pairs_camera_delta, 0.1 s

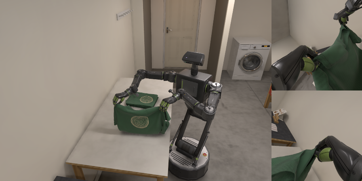R -170 131 1601, -46 88 9, -68 -29 -67, 0, tips 18 50 121, 20 60 127, 4 50 123, -13 49 122, -27 51 109. L 219 160 1541, -46 88 10, 69 28 66, 0, tips 17 -47 121, 23 -59 127, 5 -55 125, -13 -49 122, -28 -51 109. Base. Camera 1201, -6 -87 -49

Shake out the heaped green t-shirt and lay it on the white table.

R: position x=+3 y=-8 z=+12 rotation rx=+0.1 ry=+0.0 rz=-0.1 thumb thumb_x=+1 thumb_y=+24 thumb_z=-14 index index_x=+0 index_y=-26 index_z=-11 middle middle_x=+0 middle_y=-4 middle_z=-3 ring ring_x=+0 ring_y=+1 ring_z=+0 | L: position x=+4 y=-7 z=+12 rotation rx=+0.0 ry=+0.0 rz=+0.0 thumb thumb_x=+3 thumb_y=-26 thumb_z=-15 index index_x=-4 index_y=+23 index_z=-11 middle middle_x=+0 middle_y=+9 middle_z=-4 ring ring_x=+0 ring_y=+0 ring_z=+0 little little_x=+0 little_y=+0 little_z=+0 | base forward=+12 left=+6 turn_left=-0.1
